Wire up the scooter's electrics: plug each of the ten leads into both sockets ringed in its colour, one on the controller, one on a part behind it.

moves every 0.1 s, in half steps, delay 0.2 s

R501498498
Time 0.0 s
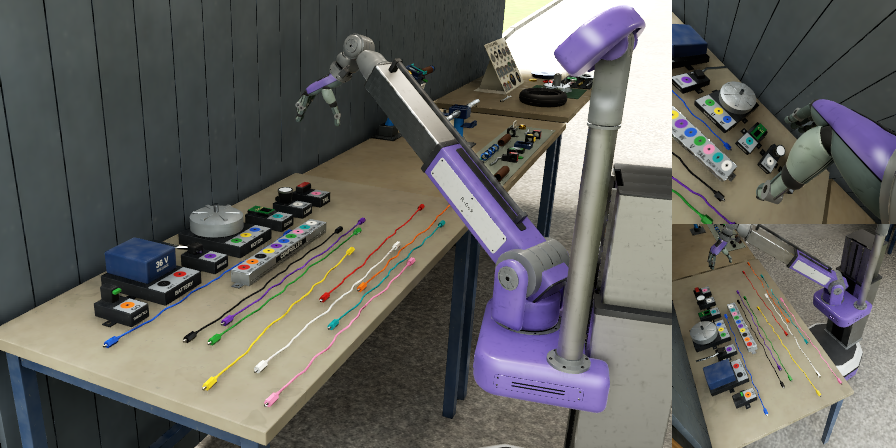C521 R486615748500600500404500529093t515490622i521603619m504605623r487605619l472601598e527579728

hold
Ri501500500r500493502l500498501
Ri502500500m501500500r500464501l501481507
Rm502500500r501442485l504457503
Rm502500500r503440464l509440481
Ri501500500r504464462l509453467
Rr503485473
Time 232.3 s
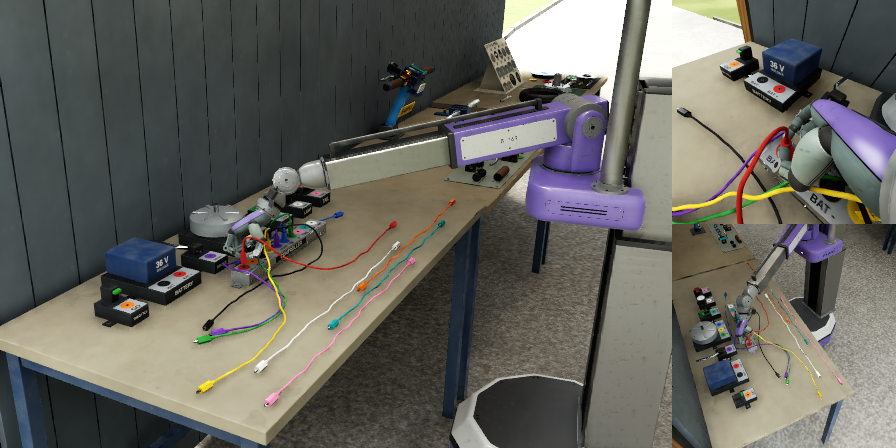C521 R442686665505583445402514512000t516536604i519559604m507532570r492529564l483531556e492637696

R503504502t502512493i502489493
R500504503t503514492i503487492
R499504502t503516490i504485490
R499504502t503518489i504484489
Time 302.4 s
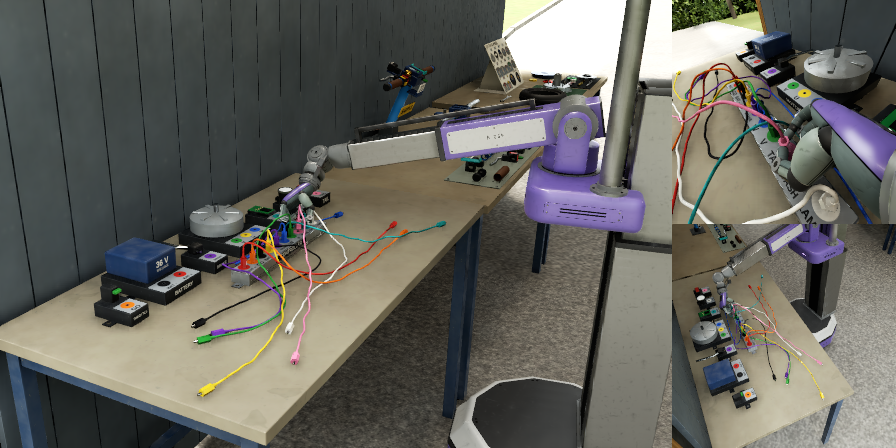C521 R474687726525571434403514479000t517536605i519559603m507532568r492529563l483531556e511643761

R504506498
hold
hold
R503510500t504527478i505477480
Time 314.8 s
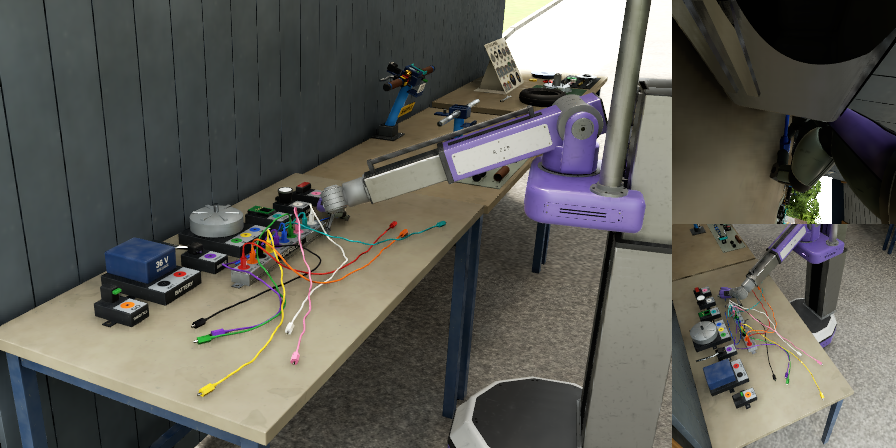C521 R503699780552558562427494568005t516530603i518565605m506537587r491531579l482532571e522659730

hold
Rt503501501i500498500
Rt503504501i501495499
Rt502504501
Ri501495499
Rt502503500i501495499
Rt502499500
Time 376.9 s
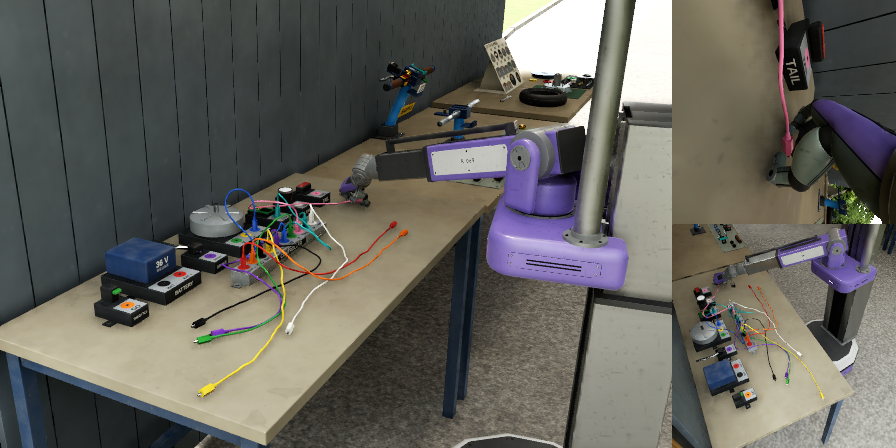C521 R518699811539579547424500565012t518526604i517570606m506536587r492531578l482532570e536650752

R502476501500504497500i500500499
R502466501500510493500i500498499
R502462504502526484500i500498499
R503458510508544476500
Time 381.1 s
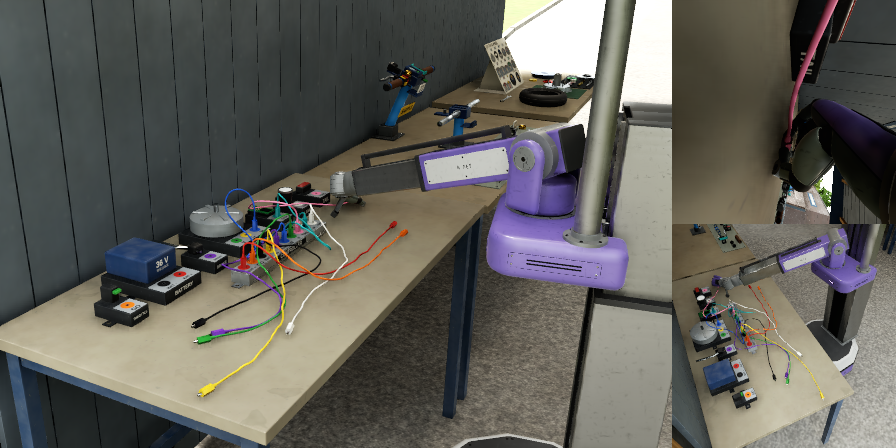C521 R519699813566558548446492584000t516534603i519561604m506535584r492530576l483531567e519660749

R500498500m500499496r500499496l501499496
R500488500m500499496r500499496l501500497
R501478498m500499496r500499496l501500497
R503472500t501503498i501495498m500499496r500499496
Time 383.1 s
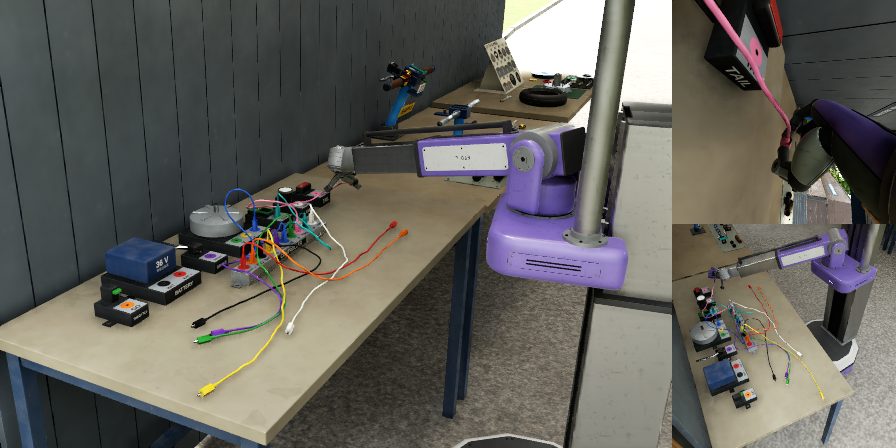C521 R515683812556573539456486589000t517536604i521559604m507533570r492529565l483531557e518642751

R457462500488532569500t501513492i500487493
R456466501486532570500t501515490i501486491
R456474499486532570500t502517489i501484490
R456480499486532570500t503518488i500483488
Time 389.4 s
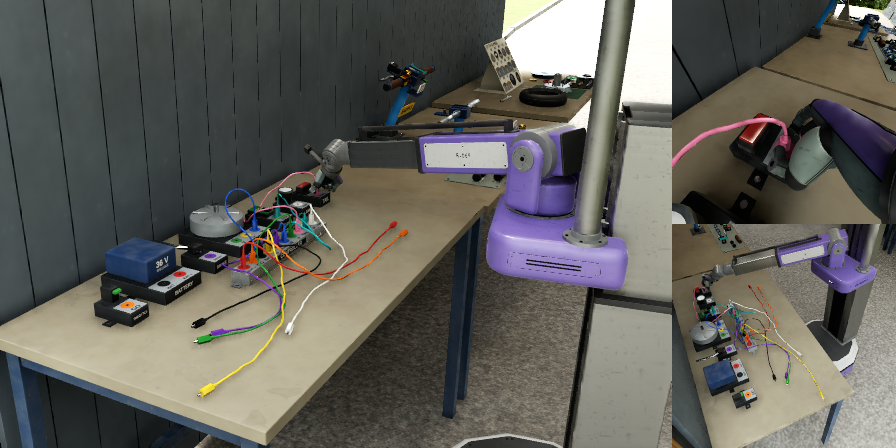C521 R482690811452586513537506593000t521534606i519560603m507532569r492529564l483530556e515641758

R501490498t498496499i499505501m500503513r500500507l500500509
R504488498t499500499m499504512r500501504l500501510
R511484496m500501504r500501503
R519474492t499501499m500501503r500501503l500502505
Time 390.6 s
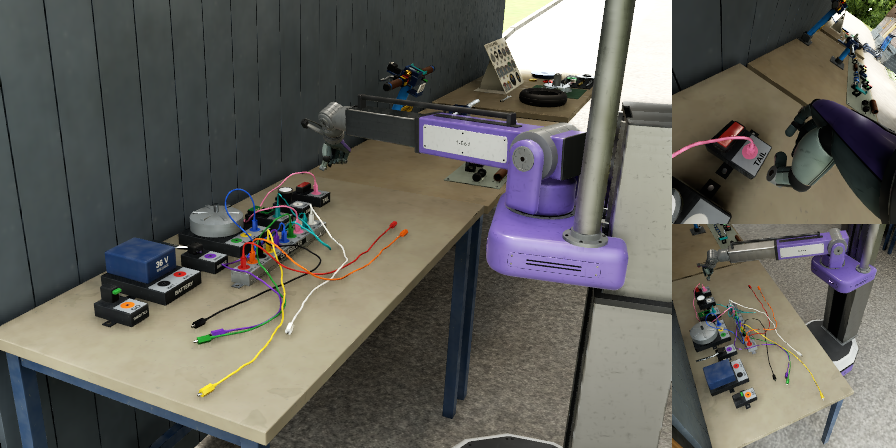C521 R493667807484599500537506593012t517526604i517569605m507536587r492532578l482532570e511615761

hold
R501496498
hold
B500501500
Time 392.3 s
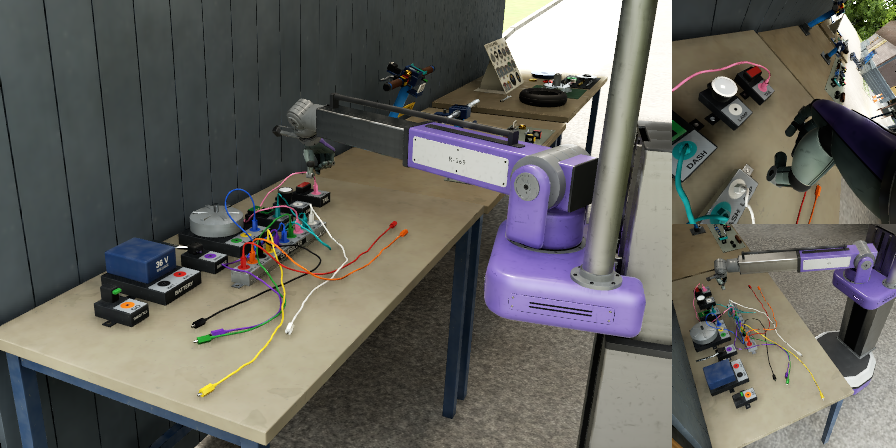C521 R484661757504600491537507593012t517526604i517569605m507536587r492532578l482533570e492608716

hold
hold
hold
hold
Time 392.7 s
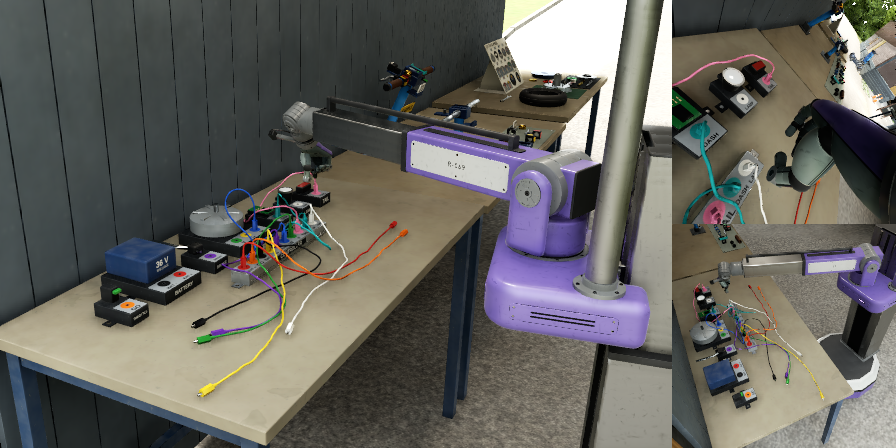C521 R483661750504600491537506593012t517526604i517569605m507536587r492532578l482533570e491609709

R512500497504492498500
R526504495508484496500
R550512491512470491500
R570518488518458483500
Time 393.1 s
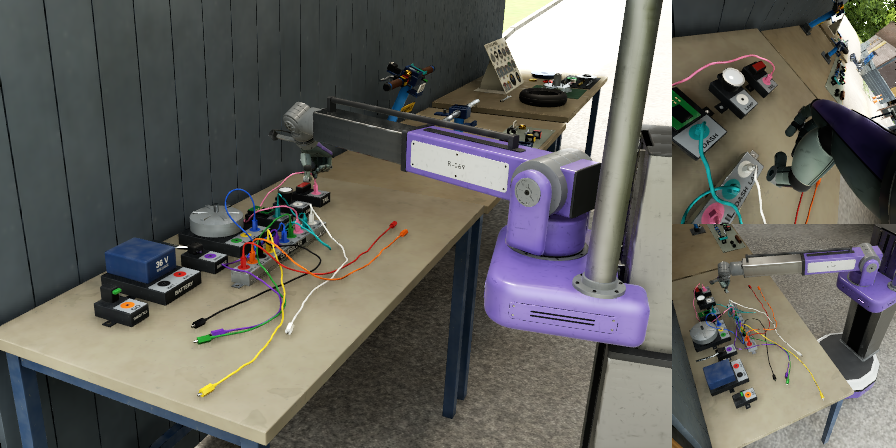C521 R483661751505600492535505593012t517526604i517569605m507536587r492532578l482533570e492609709

R593524484522448474500
R606528480524442468500
R613530481526440462500
R616530481527438458500
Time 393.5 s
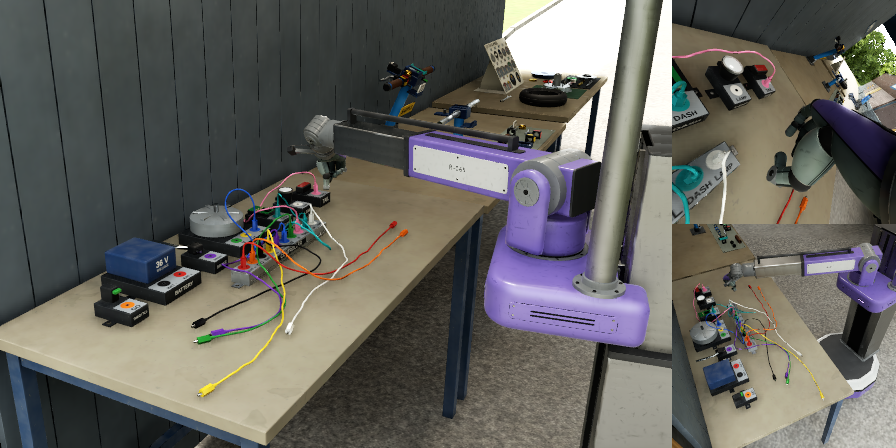C521 R497665749517598507508492599012t517526604i517569605m507536587r492532578l482533570e507616699

R614530479524438455500
R611530480521442453500
R611530480519446449500
R607530482518452451500
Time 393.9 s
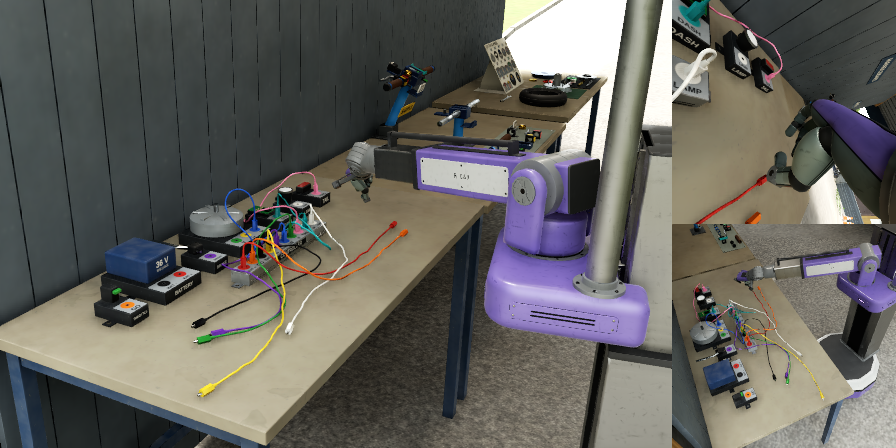C521 R522671747534587536460478589012t517526604i517569605m507536587r492532578l482533570e533627685

R593528484516458457500
R574526486513466467500
R547524491509476479500
R525522497506486489500
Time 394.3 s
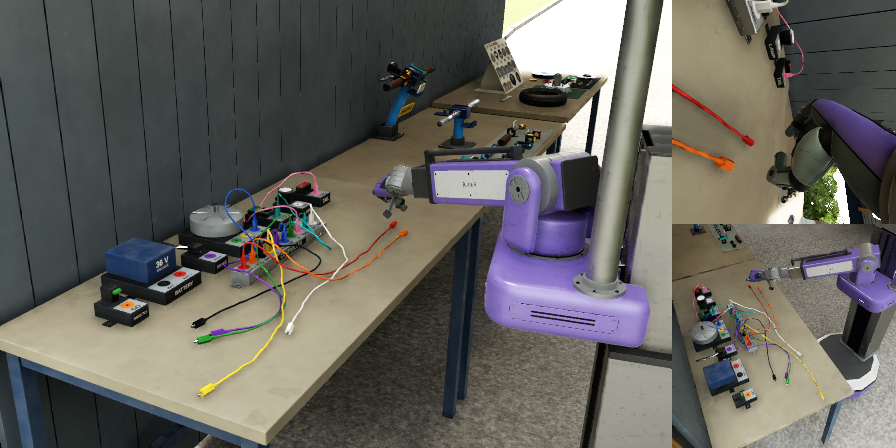C521 R544677745543566561425488565012t517526604i517569605m507536587r492532578l482533570e556637676

R508518499
R503512500
R500506500
hold
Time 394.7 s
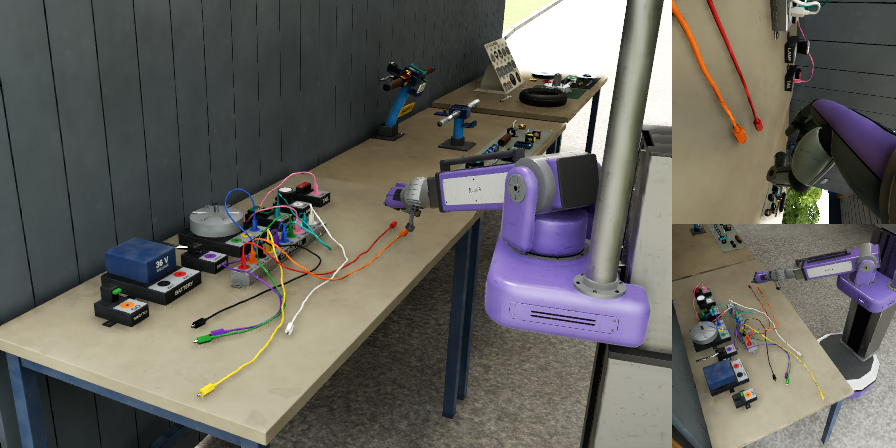C521 R551681744541559570417493555012t517526604i517569605m507536587r492532578l482533570e564642674

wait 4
R500500500
hold
hold
hold
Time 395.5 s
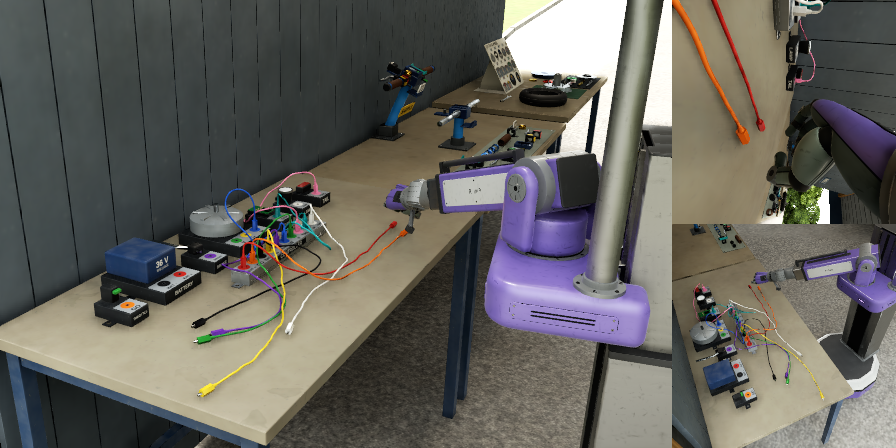C521 R550682744541559569417493555012t517526604i517569605m507536587r492532578l482533570e564643674

R500510500501498498500t500503500i500497500
R501522498t500503499i500497499
R501532498500496500500t501511496i502489495m500499497r500499497l501499498
R500540497500494500500t500501500i500498500m499500500r499500500l501500500
R498544499500494500500t501503499i501496499m500500499r500500499l501500500
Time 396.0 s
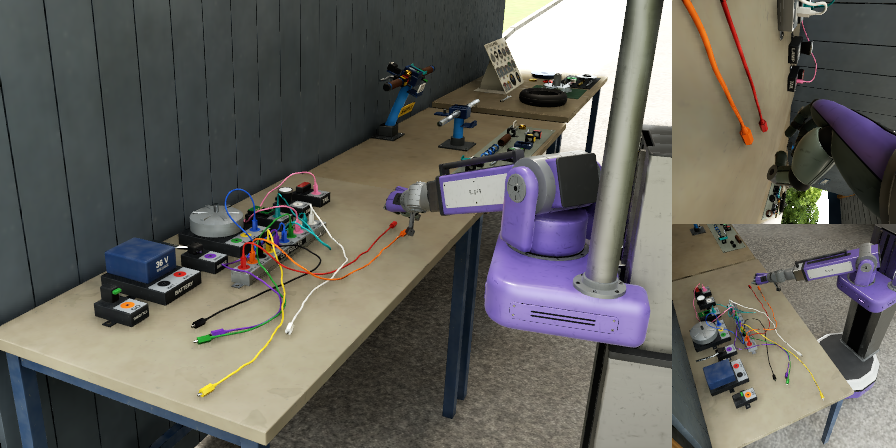C521 R551684744541558570417493555009t517528604i518567605m507536587r492532578l482533570e564645674

R498546499t500497502i499504502m500501502r500500501l500501501
R501542498500498500500l500500501
R501538498
R500526500i500501501
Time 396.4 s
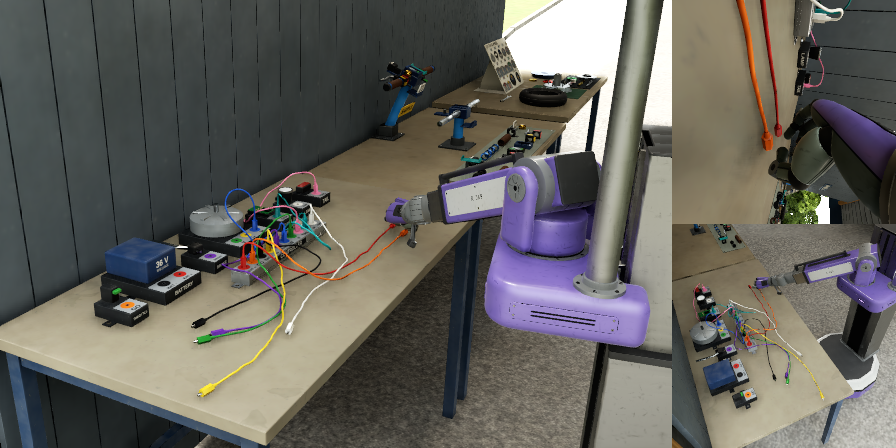C521 R550693744539558572415493552002t518532603i519563604m506536586r492531578l482532570e565652675

R500516500
R501508498
hold
Rt503498502
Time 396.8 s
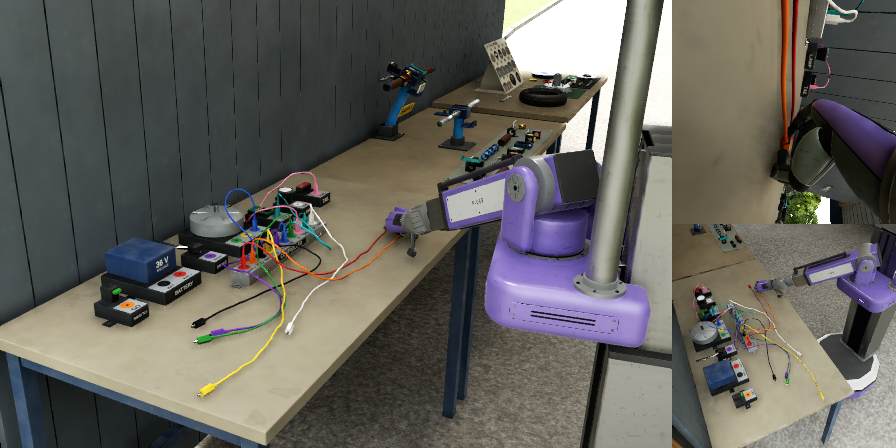C521 R550699744538558572414493551005t516531603i518566605m506537587r492531578l482532571e565657675

Ri500499500
Rt503500502i500498500
Rt503503501i501495499
hold
Ri501495499
Rt502503501i501495499
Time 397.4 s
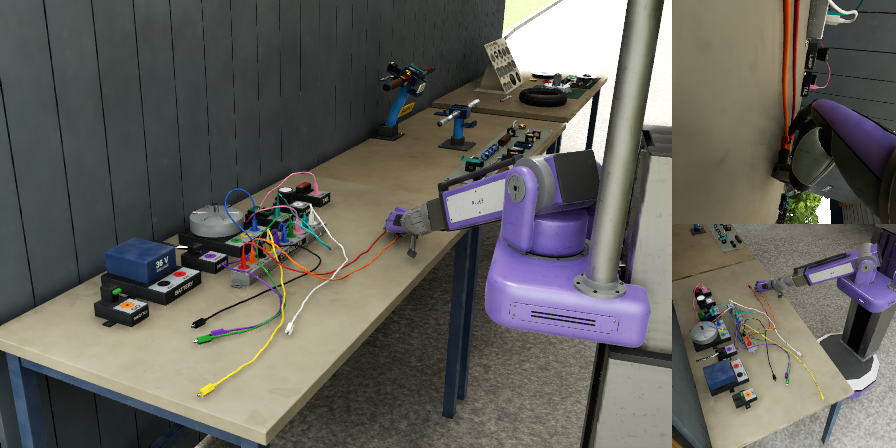C521 R551699744538558572414493551004t515532603i518566605m506537587r492531578l482532571e565657675

hold
R499504502i501495499
Rt502499500
Ri500498498m500500499
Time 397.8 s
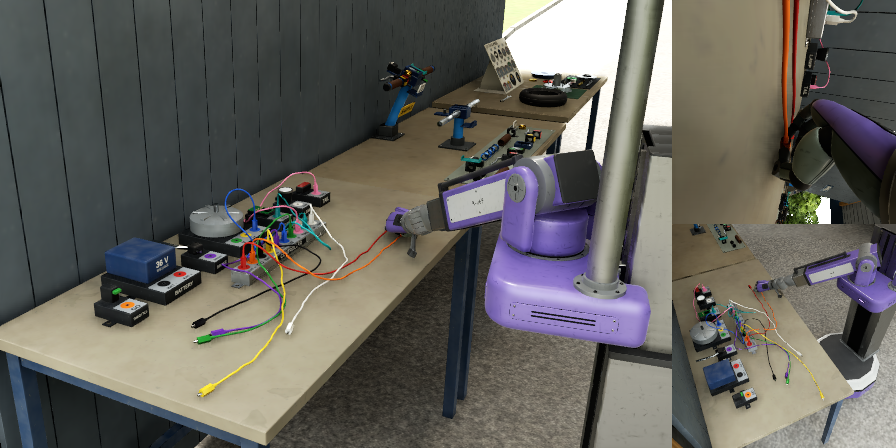C521 R551699744538558572414493551001t515534604i518564605m506537587r492531578l482532571e565657675

Rt503503498i501495497m500499497r500499497l501500498
Rt503506497i502493496m500498496r500499496l502499496
Rm500498496r500499496
Ri501493497m500498496r500499496l502499496
R500502500m500498496r500499496l502499496
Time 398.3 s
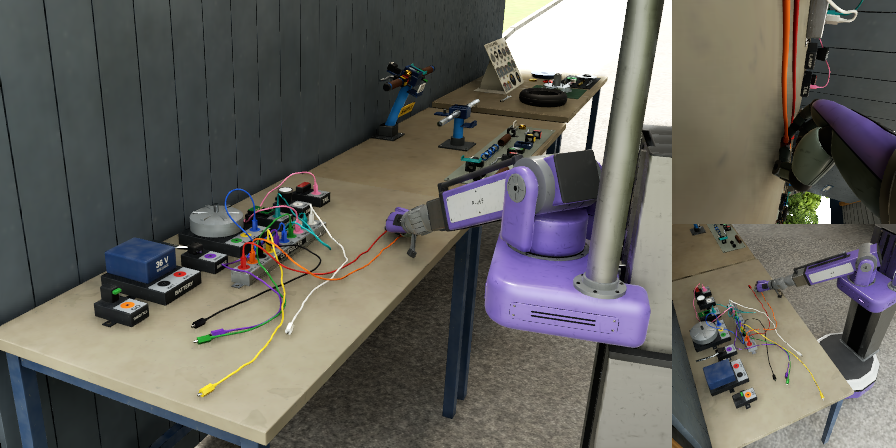C521 R551699744538558572415493551000t516535603i518563604m506536585r492531576l482532568e565657675

Rm500499496r500499496l501499496
Rt502506498i501493497m500499496r500499496l501499496
R500498500m500499496r500499496
R500490500m500499496r500499496l501500498
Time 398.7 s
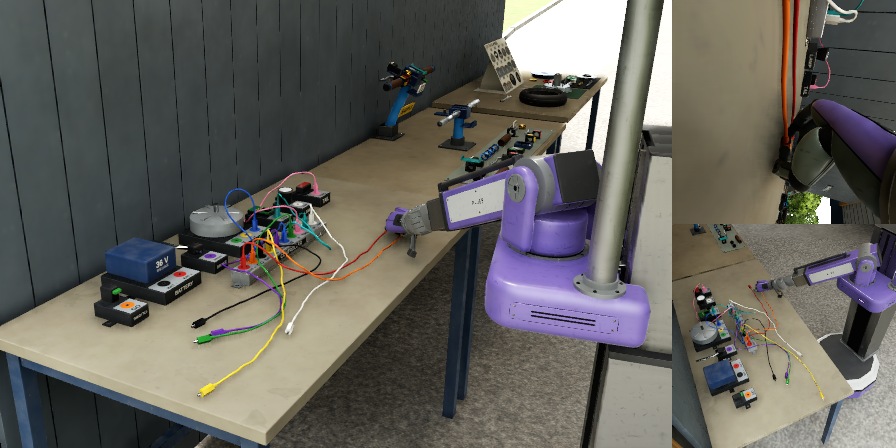C521 R551699744538558572414493551000t516535603i518562604m507533580r492529572l484530563e565657675

R500478500m500499496r500499496l500501498
R501472498t501504498i500496499m500499496r500499496
R501472498t501502499i500498500m500500497r500500497
R500482500m500501499r499501499l500501501
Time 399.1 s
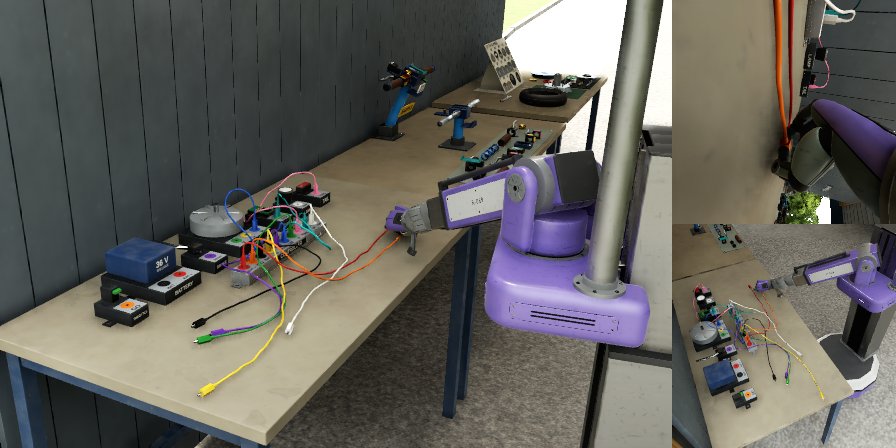C521 R551697744538558572414493551000t517535604i519561604m507532575r492528568l484530559e565655675

Rm500501501l500501502
Rm500501502
hold
R500498497t500505498i501495498m500500502r500501500l501500502
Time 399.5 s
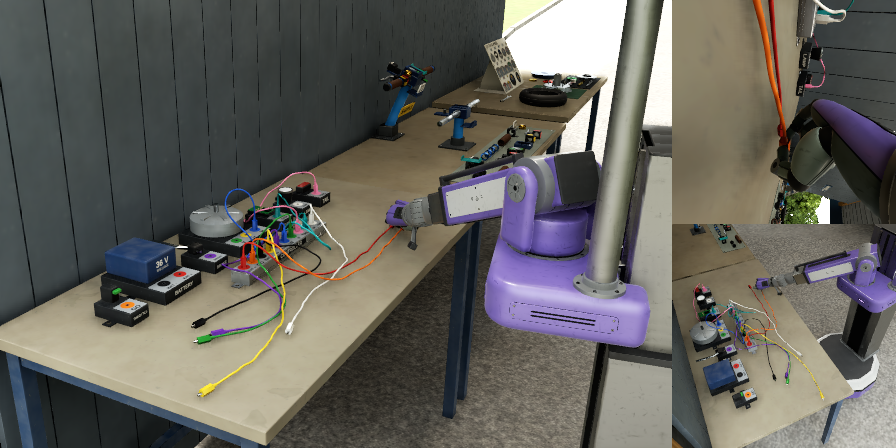C521 R551694744538558572414493551000t518535604i518562605m507533572r492529567l483531559e566652675

R501494498t500508496i502492496r500501499
R500488500t500510495i502490495m500500499r500500497l501500500
R499480502t501510494m500500497r500500496l501500499
R497472500t501511494l501500498
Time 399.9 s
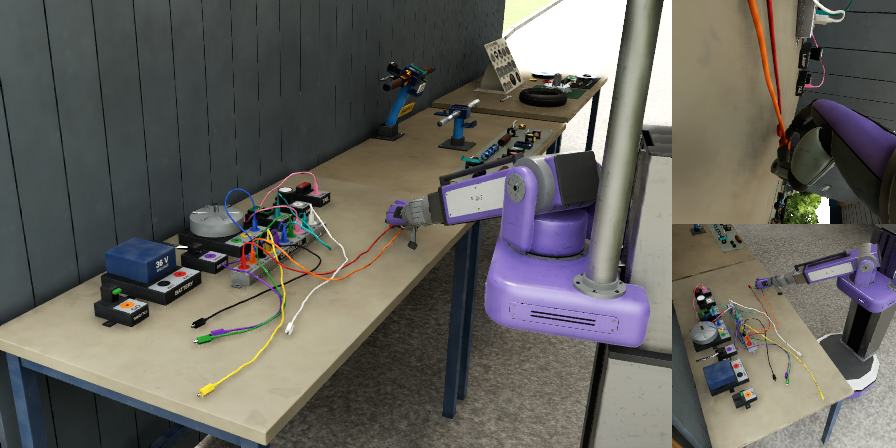C521 R551693744538558572414493551000t517535604i519561604m507533575r492529568l483531560e566652675

R496470499499500502500m500500497r500500496
R491474498498502503500l500500499
R484478495496504505500
R476478492495504506500
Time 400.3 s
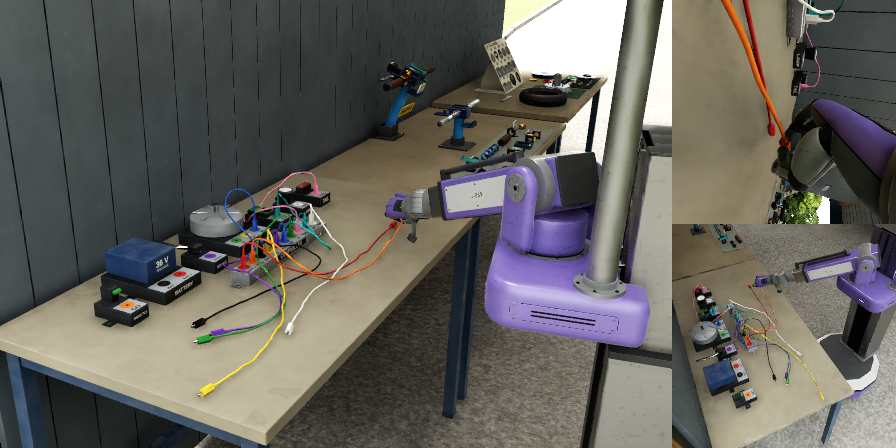C521 R550688744538559571415493552000t517535604i519560604m507533571r492529565l483531557e565648675

R470474487494506511500
R463470482491508515500
R454466475488510519500
R449466471487512520500
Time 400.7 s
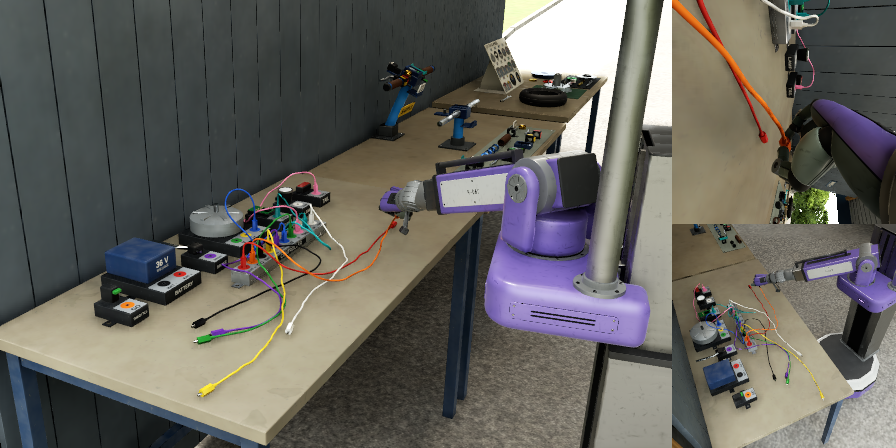C521 R544683742537564567417490555000t517535604i519560604m507533570r492529564l483531556e562643674

R440462466486516525500
R437462464484516528500t501512492
R432460458481518528500
R427458451481518528500t501514491i502489494
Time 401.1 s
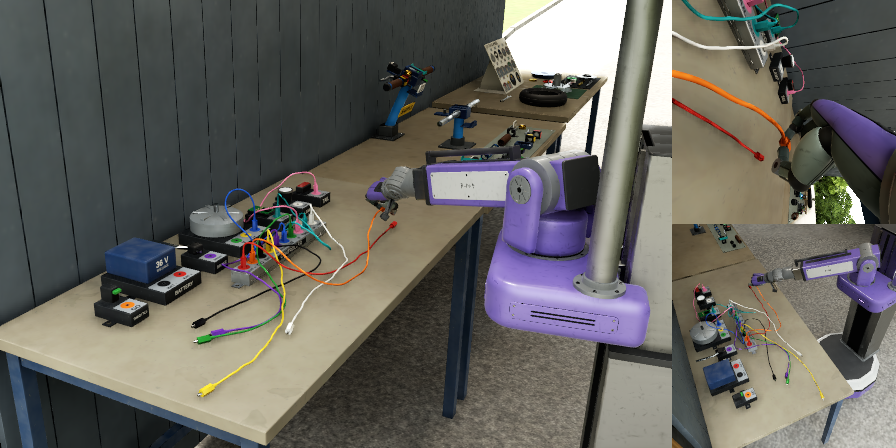C521 R533676735532576556425483565000t517536604i519560604m507533570r492529564l483531556e554635670

R419458445481518531500t502516489i503487492
R412456440480518533500t503518488i503485491
R412458437481518531500t503520486i504484490
R409458435481518531500t503521484i504482489
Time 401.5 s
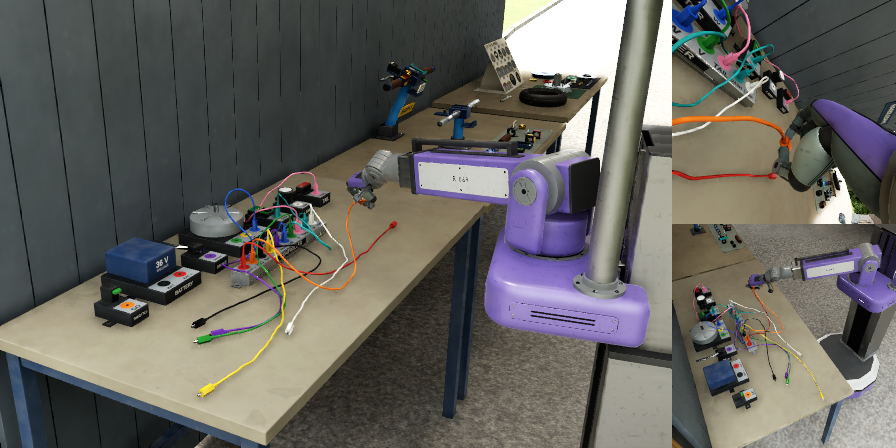C521 R517668723521589541439479576000t516536604i519560604m507533570r492529564l483531556e543625665

R407460431481518531500
R407462431478518531500i504483489
R410466431478518531500
R410466431481518531500
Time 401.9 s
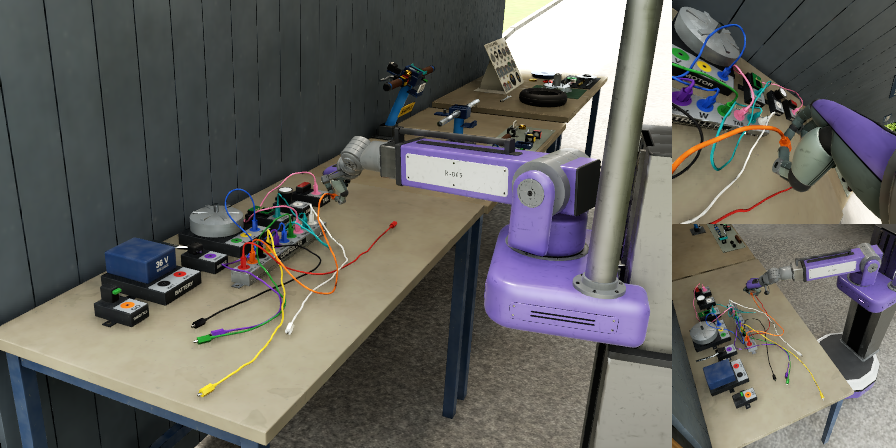C521 R497660708505596526455479587000t516536604i519559604m507533570r492529564l483531556e530616657

R411470429481518531500
R410472426480518533500
R415478427478518531500
R416480428478518531500
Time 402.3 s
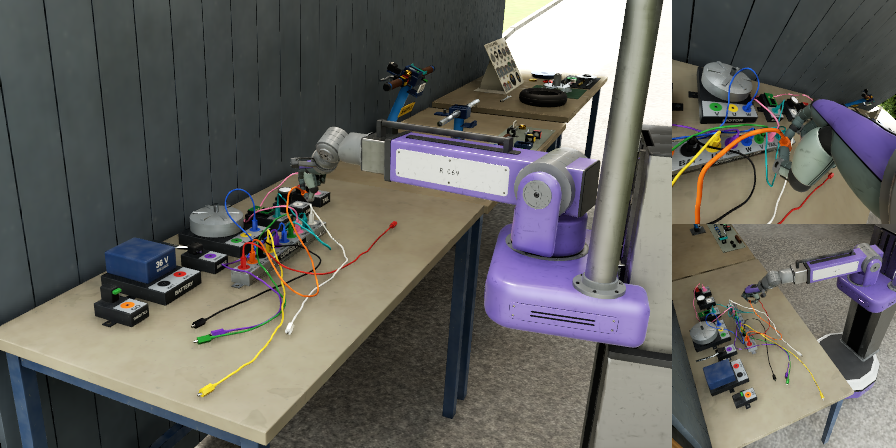C521 R477653692486598512471484594000t516536604i519559604m507533570r492529564l483531556e518609648

R416484425480518533500t503521483
R419488425481518531500
R419492422481518531500
R420496423481516528500
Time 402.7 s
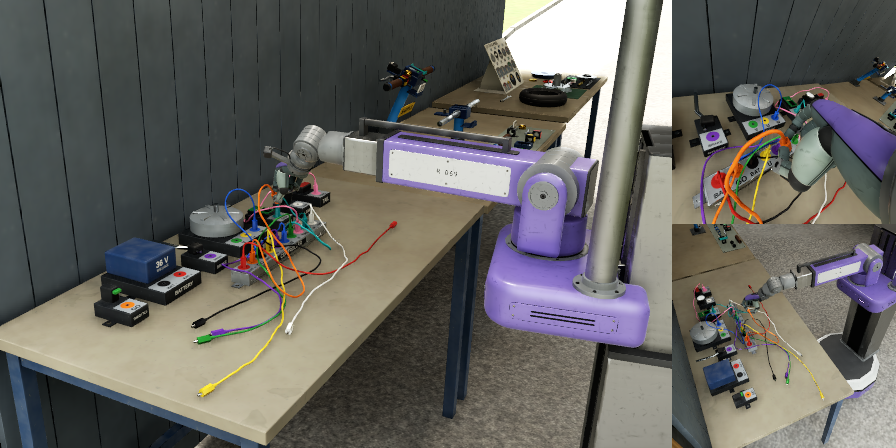C521 R459650675465594501487494599000t516536604i519559604m507533570r492529564l483531556e507606638

R421500422483514525500
R424504421486512522500
R426508423488510519500
R424510421489508517500t503520484i503484491
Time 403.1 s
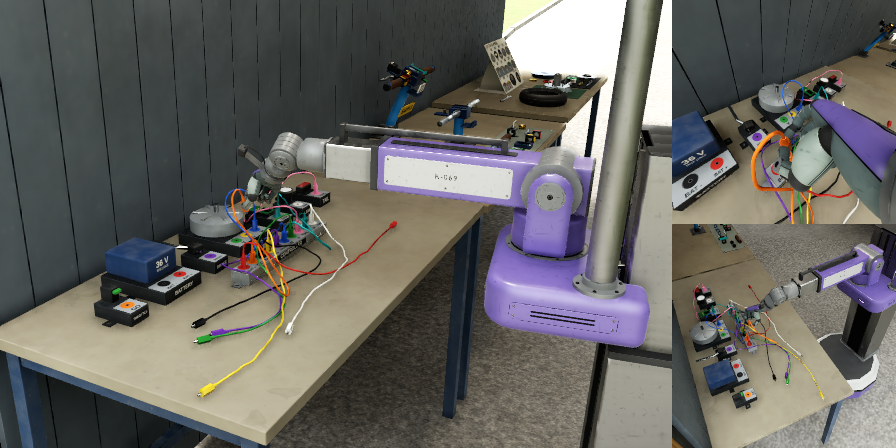C521 R441649658448585495499505600000t516537604i519560604m507533570r492529564l483531556e496606626

R424512424492506514500t502517486i502487493m500500499l501500500
R424514424494504511500t502516487i502488494
R423518426495504506500t503513489i499490495
R425520427496502505500t505509496i497490493
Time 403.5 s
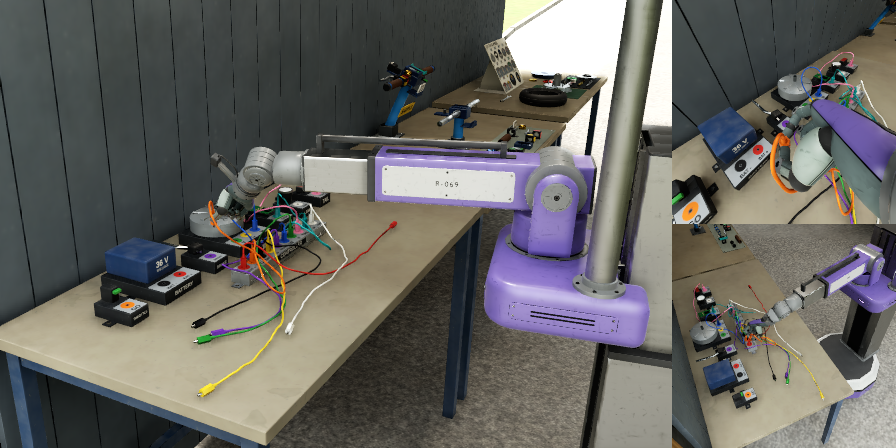C521 R425651642439579493504512599000t515538603i525559605m507533570r492529564l483531556e484609614

R422522430i501488493
R424522434
R427522444
R431524452
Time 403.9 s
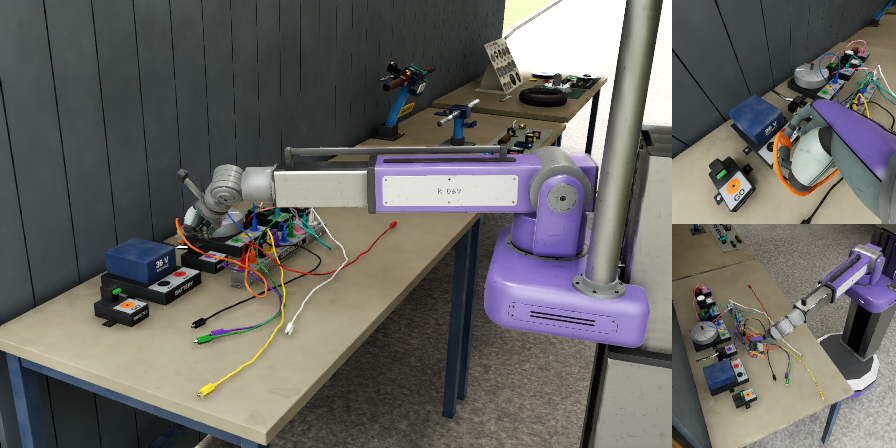C521 R409656626437577493506514599000t516537604i521560604m507533570r492529564l483531556e469614601

R436524461
R443524469
R450522479
R455522486
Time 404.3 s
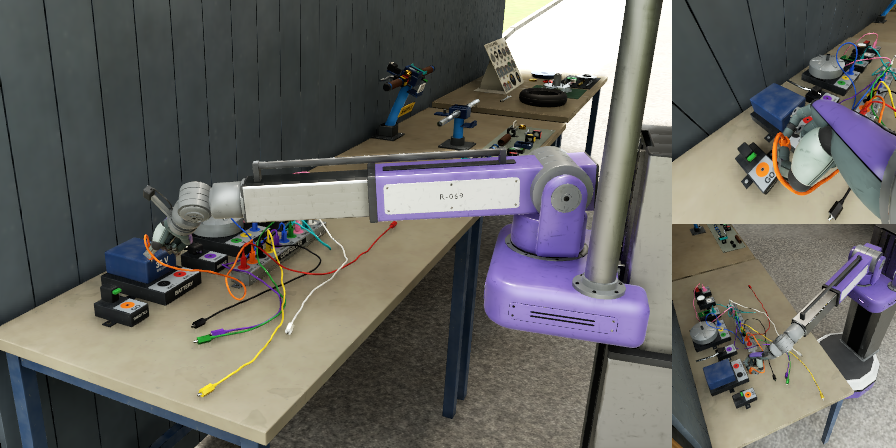C521 R394662616437577493505514599000t516536604i521559604m507533570r492529564l483531556e454619592

R463522492
R470522497
R476520502
R482516504
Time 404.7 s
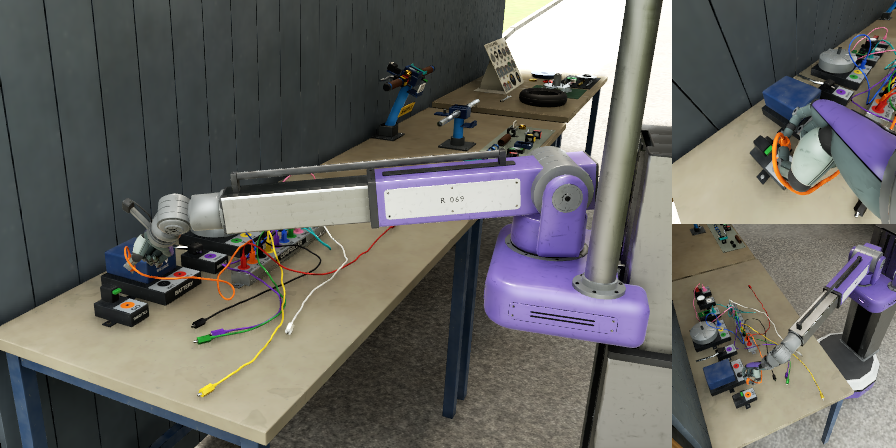C521 R385667613437577493505514599000t516536604i521559604m507533570r492529564l483531556e444623588

R491516505
R498518503
R502526501
R503534500
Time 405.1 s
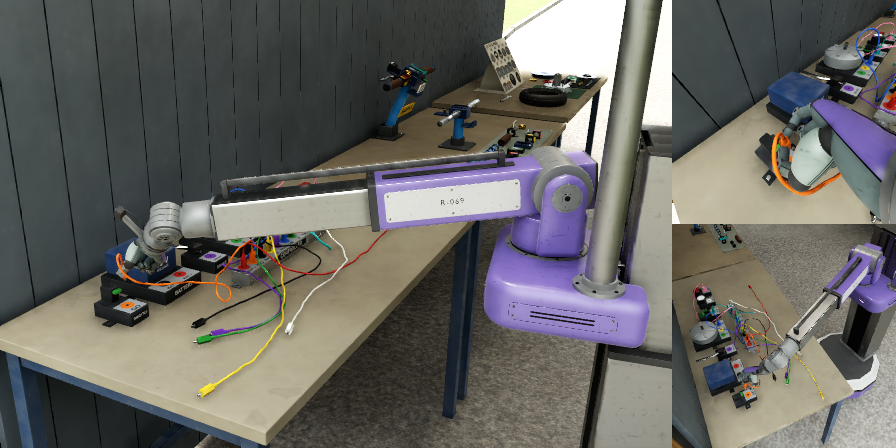C521 R381672613437577493505514599000t516536604i521559604m507533570r492529564l483531556e440627589

R503540500
R503540500
R504532501
R504518501
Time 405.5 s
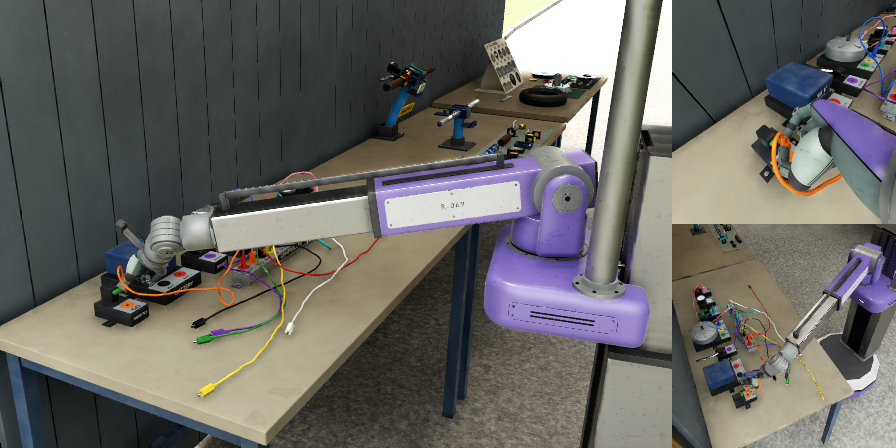C521 R381680613437577493505514599000t516536604i521559604m507533570r492529564l483531556e439634588

R504508501
hold
hold
R502496501
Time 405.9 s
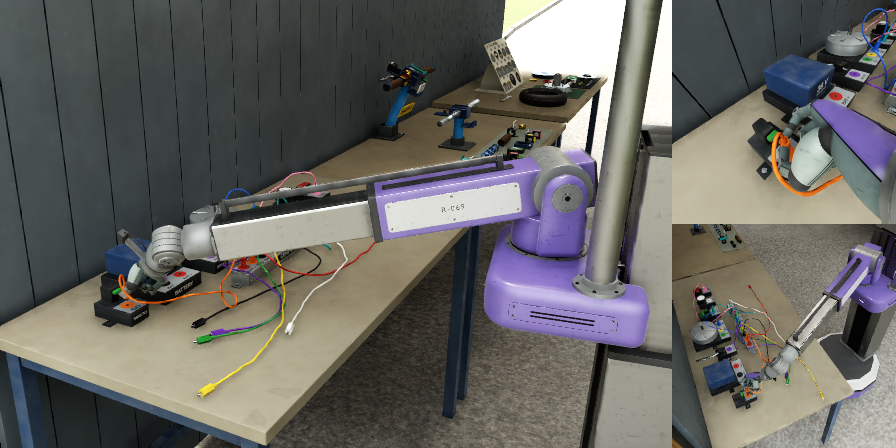C521 R381684613437577493505514599000t516536604i521559604m507533570r492529564l483531556e440638588

hold
hold
R503496502
hold
hold
R504496501
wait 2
R503498502496500502500
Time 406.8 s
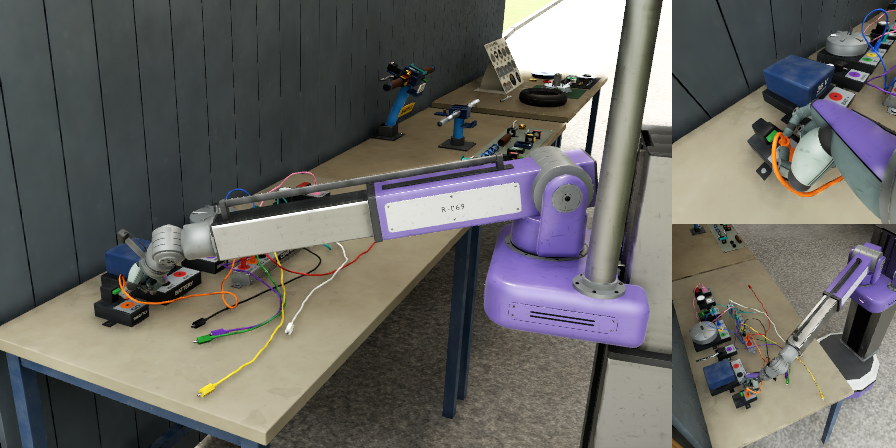C521 R382683613437577493505514599000t516536604i521559604m507533570r492529564l483531556e440638589

R503500502492500504500
R503504502489500504500
R503508502489500504500
R503510502
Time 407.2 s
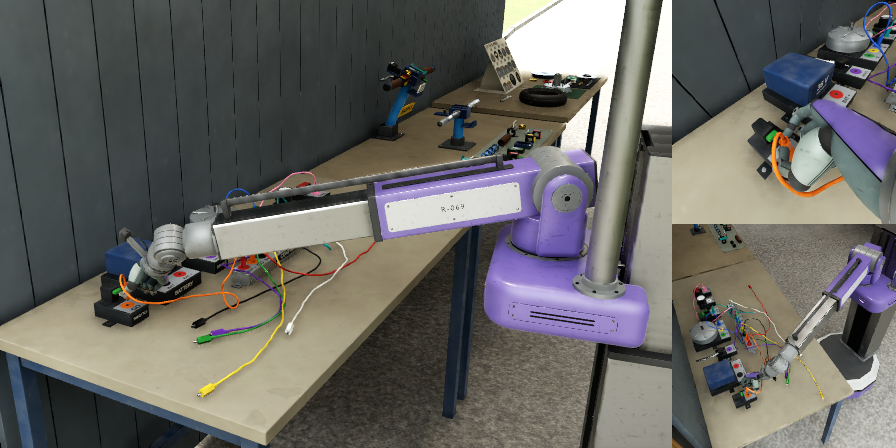C521 R382684613436576490505517598000t516536604i521559604m507533570r492529564l483531556e440638590

R503510502
R502506501
R503502500
hold
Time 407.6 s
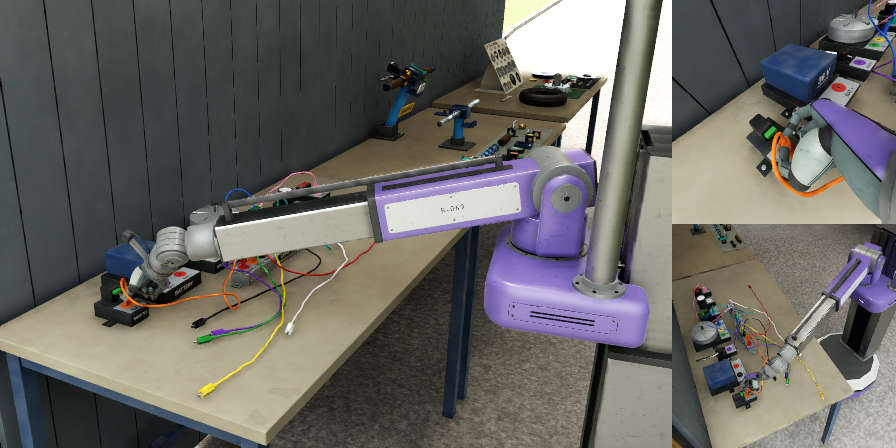C521 R382686613435574487505521598000t516536604i521559604m507533570r492529564l483531556e441640591

R505500504t502512493i499489493
R504502505t503514492i500487492
R501502506t503516490i503485491
R499504502t503519488i504484489
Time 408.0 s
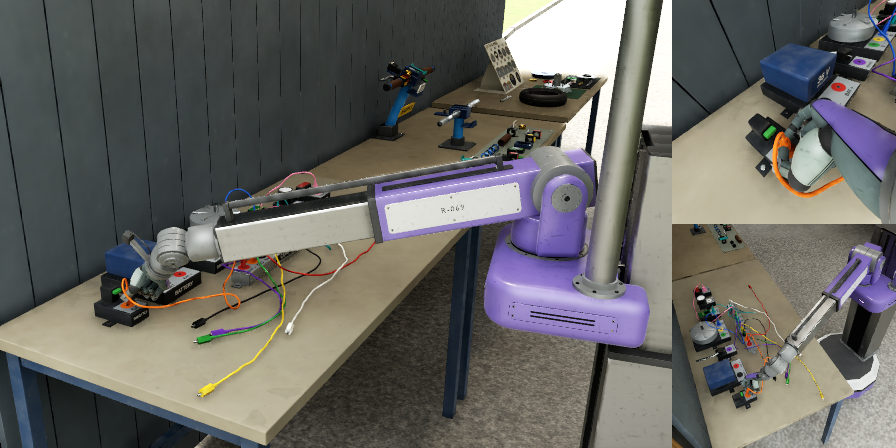C521 R382687613435574487505521598000t517536604i519559604m507533570r492529564l483531556e441640591

R498504499t503521486i504483487
R498504499t503522484i505481486
hold
hold
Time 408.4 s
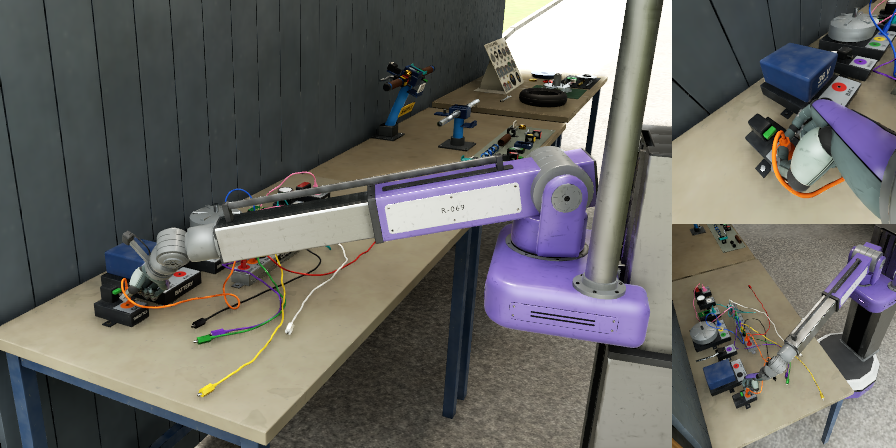C521 R382687614435574487505521598000t518536604i519559603m507533570r492529564l483531556e441641591

hold
R501506498t503525481i505479483l501500501
R501512498t504528478i506477480
R501516498t504529477i506476479
R498520499
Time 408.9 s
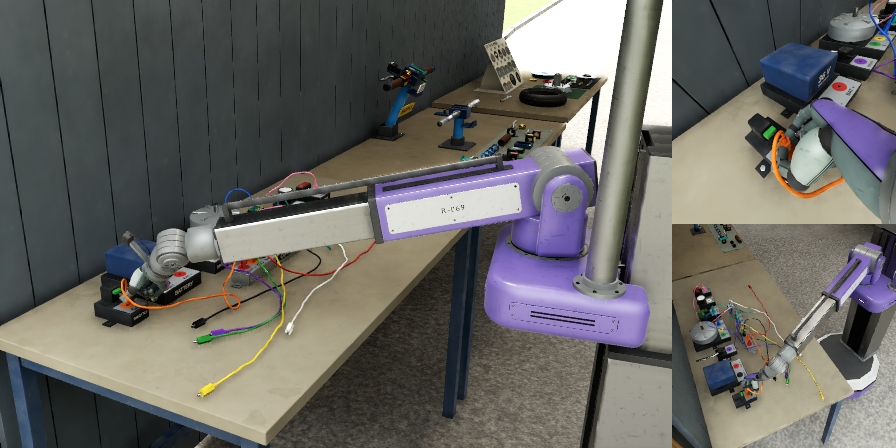C521 R382687614435574487505521598000t518536604i519558603m507533570r492529564l483531556e440641592

R498522499
R498522499
hold
hold
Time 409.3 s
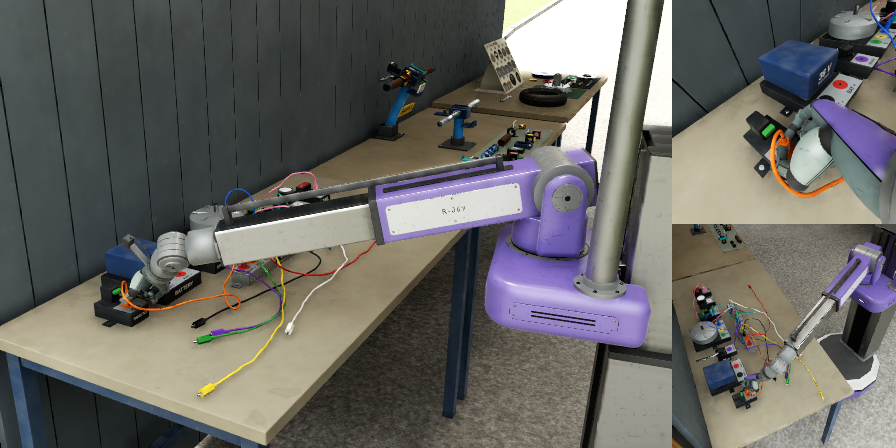C521 R382689614434574487504521598000t519536605i520558602m507533570r492529564l483531556e440643592

R500510500
R500502500
R502494501
R503488502
R503488502t503527477i505477481
